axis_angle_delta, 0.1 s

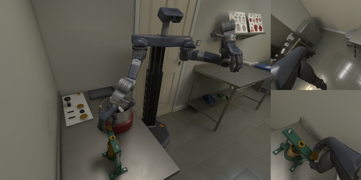R 652 -447 218, 0 0 -100, 57 -83 0, 33, tips 15 22 124, 23 71 126, 7 70 125, -10 41 59, -22 40 54. L 488 253 498, 0 0 -100, -100 0 0, 96, tips 15 12 123, 21 -106 124, 4 -106 125, -13 -107 122, -28 -104 102. Base. Camera 1158 -387 734, -86 13 -49, 12 99 4

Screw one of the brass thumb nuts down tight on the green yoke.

right position: 0.0 0.0 0.0; rotation: 0.50 -0.37 0.78 0.4; thumb: 0.0 0.0 0.0; index: 0.0 -0.1 0.0; middle: 0.0 0.1 0.1; ring: 0.0 -0.1 0.4; little: 0.0 -0.1 0.4
left position: -0.1 0.0 0.0; rotation: -0.14 -0.99 -0.06 0.1
base: 0.0 0.0 0.0
